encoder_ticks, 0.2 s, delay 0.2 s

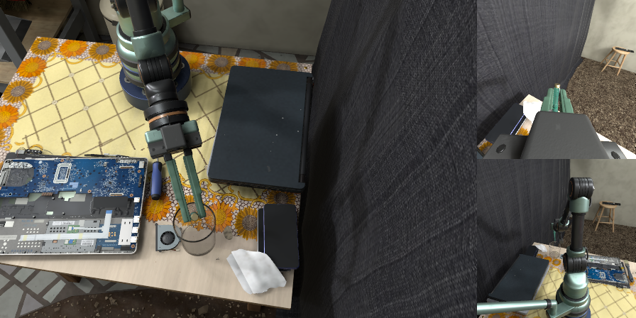R joints 19 3 142 -28 0, 452 -156 212, 84 -29 -46, -33 -95 0, 12. Camera 721 -254 802, -44 30 -85, 59 81 -2
2265,2081,3663,1735,2046,12

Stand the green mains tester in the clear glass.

2263,2100,3667,1713,2049,0
